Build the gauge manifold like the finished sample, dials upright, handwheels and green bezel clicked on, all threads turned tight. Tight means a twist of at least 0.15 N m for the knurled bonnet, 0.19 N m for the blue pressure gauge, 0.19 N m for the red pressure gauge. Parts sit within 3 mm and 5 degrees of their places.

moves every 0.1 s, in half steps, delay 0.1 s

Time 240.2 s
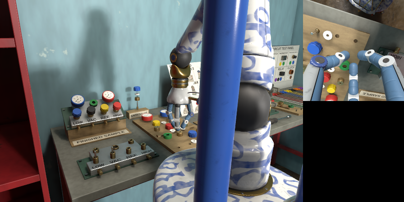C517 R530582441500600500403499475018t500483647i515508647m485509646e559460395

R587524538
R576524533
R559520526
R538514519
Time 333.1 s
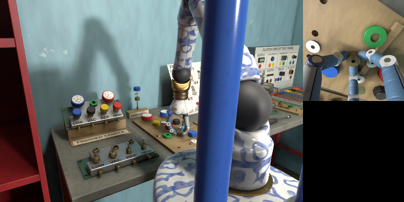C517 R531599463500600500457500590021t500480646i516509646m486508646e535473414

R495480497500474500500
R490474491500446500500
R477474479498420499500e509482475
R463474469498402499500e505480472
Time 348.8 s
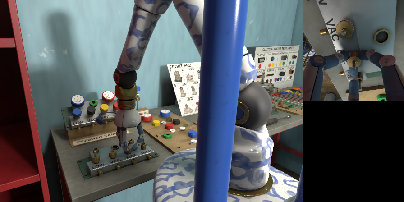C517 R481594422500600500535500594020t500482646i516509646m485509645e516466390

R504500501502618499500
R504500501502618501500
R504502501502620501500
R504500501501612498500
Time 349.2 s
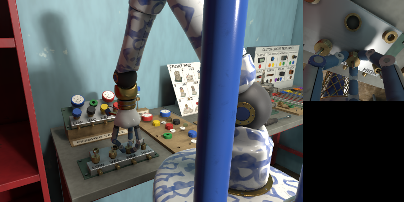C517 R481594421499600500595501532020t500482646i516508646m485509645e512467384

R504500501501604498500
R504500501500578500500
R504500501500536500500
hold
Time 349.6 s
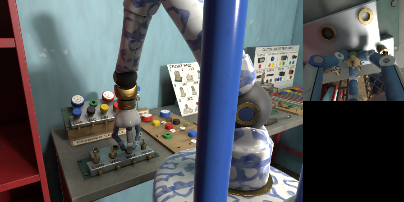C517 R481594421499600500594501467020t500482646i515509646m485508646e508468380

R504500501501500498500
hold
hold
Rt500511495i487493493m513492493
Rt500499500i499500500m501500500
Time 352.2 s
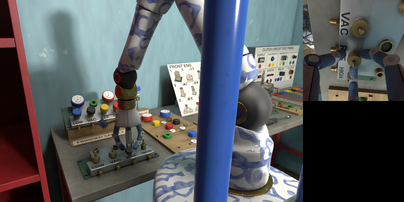C517 R482594422500600500478500597032t500476646i521512646m479512646e518466392

R500500500499384502500
R500500500498382501500
R500500500498382499500
R498500499500384500500
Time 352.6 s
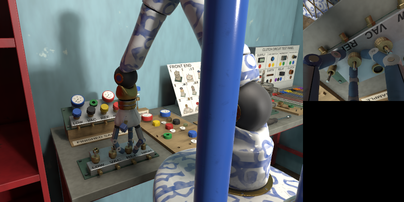C517 R482594422500600500410500544032t500476646i521512646m479512646e522466397

R500500500500386500500
R501500498500386500500
R500500500500386500500
R500500500500382500500
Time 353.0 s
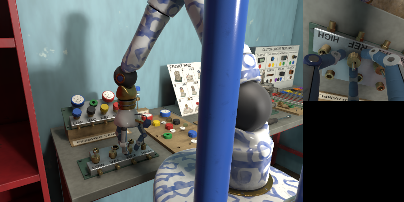C517 R482594422500600500408500460032t500476646i521512646m479512646e526467402

R500498500498384499500
R501500498498384499500
R500500500499386502500
R500500500499384502500
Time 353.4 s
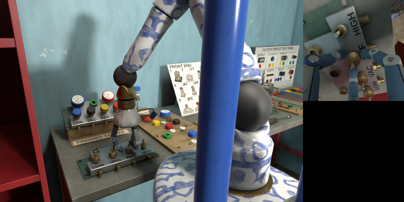C517 R482594422500600500473500404032t500476646i521512646m479512646e531469408

R500500500499384502500
R500500500500388500500
R500500500500398500500
R500498500500424500500
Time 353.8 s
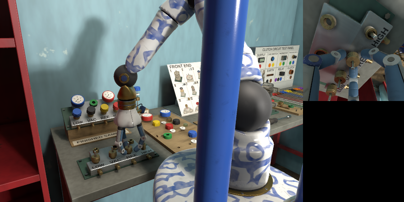C517 R482594422500600500556500417032t500476646i521512646m479512646e537473415

R500500500500464500500
hold
hold
hold
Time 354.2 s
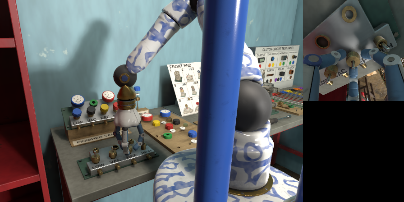C517 R481594422500600500581500441032t500476646i521512646m479512646e539475418

Rt500504500i496498500m504498500
hold
Ri496498500m504498500
Ri496498500m504498500
Rt500499500i498499500m504498500
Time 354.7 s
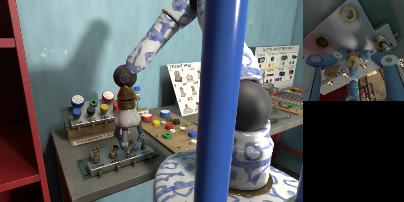C517 R481594422500600500580500440025t500479646i518510647m483510647e539475418

Rt500504499i495497498m505497498
Rt500512495i485491491m515491491
Rt500515493i481489489m518489488
R500498500500520500500
R500498500500556500500m517490490
R500498500500586500500i483490490
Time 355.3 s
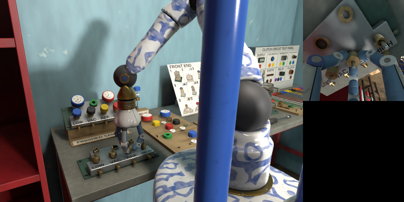C517 R481595422500600500573500431021t500480646i516508646m485509646e539475417

R502498501500602500500t500514493i481490489m518489489
R502498501500610500500t500517492i478489487m520487487
R502498501501610498500t500518491i476488485m522486485
R504498501501612498500t500519490i475488484m523485484
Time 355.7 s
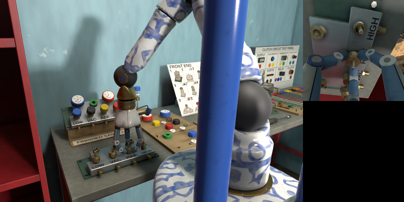C517 R481595422500600500505500400021t500481645i516508646m485509646e534471412

R504498501500612500500
R504498499500612500500i476487484
R504500499501612498500
R504500499501612498500
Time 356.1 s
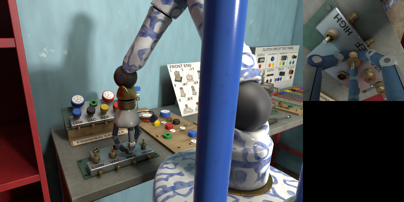C517 R481595422499600500428500430020t500481645i516509646m485509646e529468405

R504498499500610500500
R504498499500612500500
R504500499499612498500
R504500499499610498500
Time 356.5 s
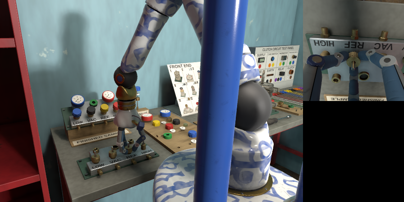C517 R481595422499600500400499506020t500481645i516509646m485509646e525467400

R505500497501612498500
R505500497500610500500
R504500499500610500500
R504500499501610498500
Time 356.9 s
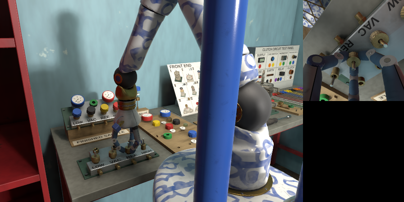C517 R481595422499600500438500578020t500482645i516509646m486510646e520466395

R503500497501612498500
R502500499500610500500t500518491i474487484m522483484
R502500499500610500500
R502500499501612498500
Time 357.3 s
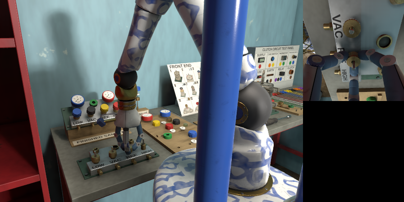C517 R481595422499600500517500599020t500481645i517508646m486509646e516466390

R502500499501612498500
R502500499502610501500
R502500501502612501500
R502500501500612500500
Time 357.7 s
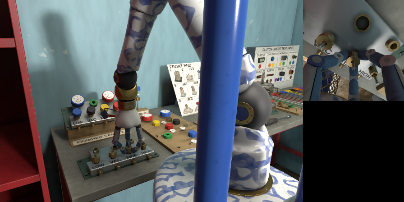C517 R481595421499600500585501553020t500481645i516508646m486509646e512467386

R502500501501610498500i475489484m522484484
R502500501502602499500e484504481
R502500501502592499500
R503498503500576500500
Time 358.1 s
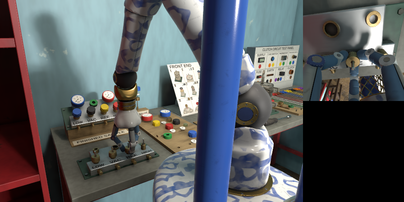C517 R481595421500600500597500477020t500480646i517506645m487510645e508468381

R503498503500560500500i473494485m519480484
R503498503502544501500
R502498501502532501500i473497486m518476484
R500498500501522498500i475500487m518475483
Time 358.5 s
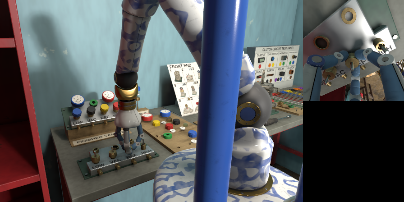C517 R481595422499600500580501440019t500481646i515502644m487513646e506468378

R500498500501516498500
R500498500500512500500t500519490i474502487m517472483
R500498500500510500500
R500498500500508500500i474504487m516471482
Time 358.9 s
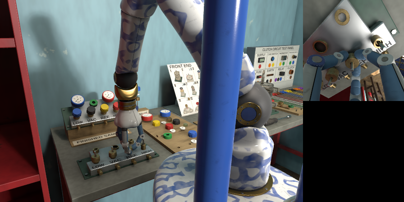C517 R482595422500600500573500432019t500481645i515502644m488513646e505469378

R500498500500508500500m515470482
Rt501520490i474505488m515469482
hold
Rt501520490i474505488
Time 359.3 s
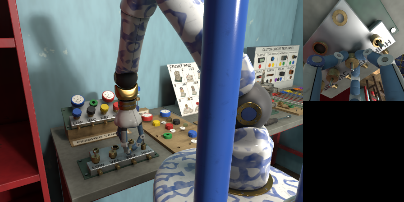C517 R482595422500600499571500429019t500481645i514503644m486513646e505469377

hold
Rt501520490i474506488
Rt500510496i486503495m512486492
Rt500499500i500499500m501500500
Ri501500500m499500500
Rt500498500i501501500m498499500
Rt500498500m497499500
Rt500498500i501502500m497500500
Rt500494500i506508500m492501500
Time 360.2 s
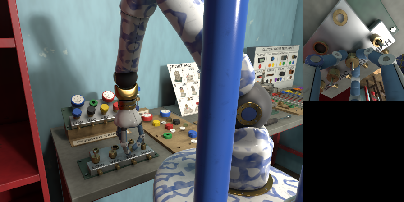C517 R481595422500600500570500429025t500478646i517504645m484515646e505469377

Rt500496500i508510500m493500500
Ri506508501
Rt500499500i503504501
R500494500i500501501m499499500
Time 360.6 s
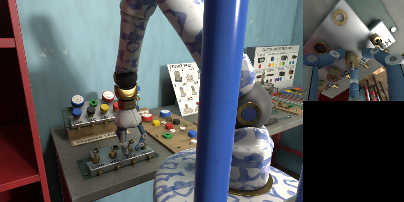C517 R481595422500600500570500429038t500474646i524513646m477515646e505469377

R500484500
R503468503500486500500
R508454510500458500500
R515448529500428500500
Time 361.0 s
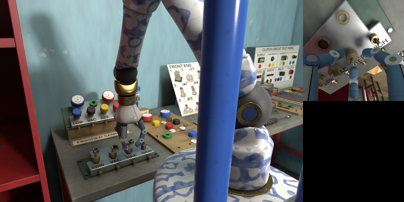C517 R482590422500600500576500435039t500473646i524514647m477514646e508467376

R526448550498404499500
R536458568498392499500
R542472575498388499500
R541482577500386500500
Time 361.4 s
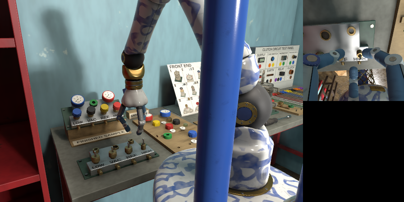C517 R488580434500600500600500502039t500473646i524513647m477514646e517463381

R541490579500386500500
R543498580500386500500
R543502580500388500500
R543506580500386500500
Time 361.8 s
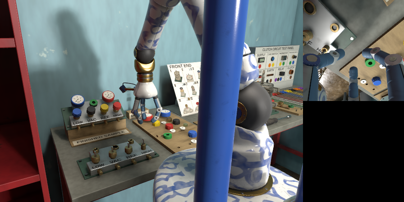C517 R497578451500600500564500577039t500473646i524513647m477514646e522464392

R542508582500386500500
R542512582500386500500
R541514577500386500500
R541516577500386500500
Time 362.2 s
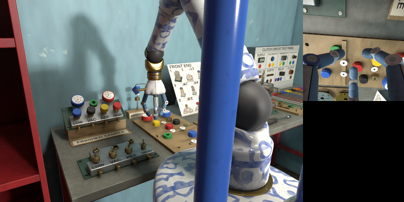C517 R506580469500600500485500599039t500473646i524513647m477514646e527469406

R543518578500386500500
R541520577500388500500e532540558
R539522577499388502500e534546559
R537524576499386502500
